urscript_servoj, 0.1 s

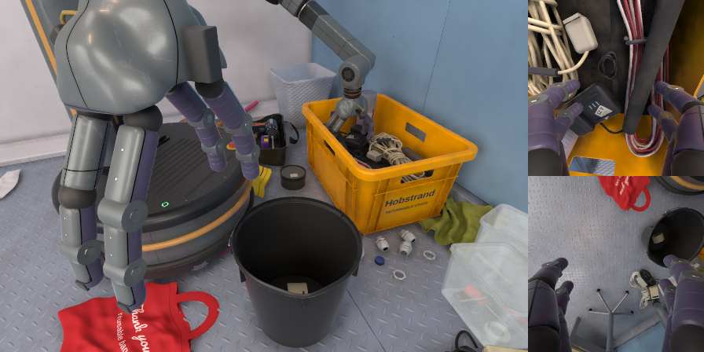R joints 73 86 -67 120 92 -96 -56, 533 -429 568, 0 0 -100, 0 100 0, 151, tips 22 -87 176, 22 87 176, -22 87 176, -22 -87 176. L joints 39 75 -73 84 -110 58 -125, 490 502 190, 2 14 -99, -78 -62 -10, 120, tips 22 72 176, 22 -68 176, -22 -68 176, -22 68 176. Torso joints 179. Camera 708 -593 751, -40 73 -56, 89 45 -5
servoj([1.2796, 1.4934, -1.1661, 2.0920, 1.6076, -1.6794, -0.9744]) # right
rq_move(0) # right
set_thumb([0.022, -0.087, 0.176]) # right
set_index([0.022, 0.087, 0.176]) # right
set_middle([-0.022, 0.087, 0.176]) # right
set_ring([-0.022, -0.087, 0.176]) # right
servoj([0.6786, 1.3017, -1.2718, 1.4704, -1.9172, 1.0039, -2.1862]) # left
rq_move(52) # left
set_thumb([0.022, 0.072, 0.176]) # left
set_index([0.022, -0.068, 0.176]) # left
set_middle([-0.022, -0.068, 0.176]) # left
set_ring([-0.022, 0.068, 0.176]) # left
set_torso([0.179])

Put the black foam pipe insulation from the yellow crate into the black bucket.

servoj([0.6852, 1.2729, -1.2702, 1.4344, -1.8748, 1.0486, -2.2532]) # left
rq_move(78) # left
set_thumb([0.022, 0.066, 0.176]) # left
set_index([0.022, -0.056, 0.176]) # left
set_middle([-0.022, -0.056, 0.176]) # left
set_ring([-0.022, 0.056, 0.176]) # left
